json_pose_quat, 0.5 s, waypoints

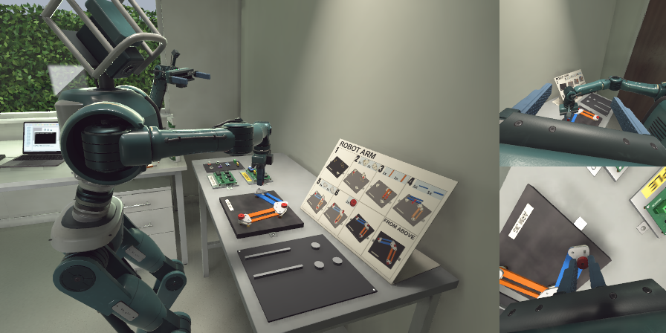R 516 84 77, 1 -1 -100, 55 84 0, 20. L 305 278 453, 59 -81 -7, -81 -58 -12, 110. Base. Camera 170 -864 523, 28 89 -36, 96 -29 2
{"right": {"position": [0.516, 0.084, 0.077], "rotation": [0.008, 0.285, 0.958, -0.001], "gripper": 0.020}, "left": {"position": [0.305, 0.278, 0.453], "rotation": [0.274, 0.631, -0.369, 0.625], "gripper": 0.110}, "base": [0.000, 0.000, 0.000]}

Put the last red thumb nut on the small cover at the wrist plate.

{"right": {"position": [0.514, 0.093, 0.075], "rotation": [0.009, 0.269, 0.963, 0.004], "gripper": 0.000}}
